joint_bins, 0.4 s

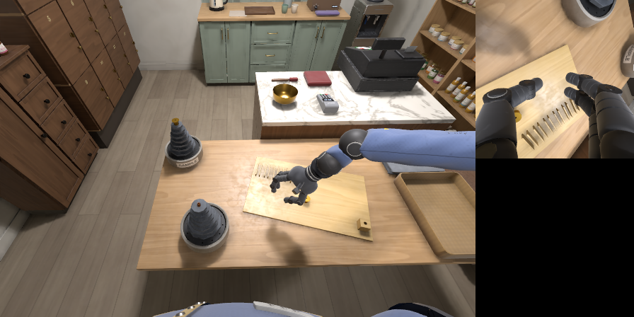R joints 75 59 -105 121 -44 -13 94, 595 -185 952, 12 42 -90, 64 66 40, 41, tips 0 -34 176, 15 29 178, -15 30 178. Torso joints 915. Base. Head 0 50. Camera 133 -8 1726, 64 0 -77, 0 -100 0

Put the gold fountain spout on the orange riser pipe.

141 118 116 110 94 127 96 73 128 122 130 128 134 129 128 134 129 127 128 128 128 128 128
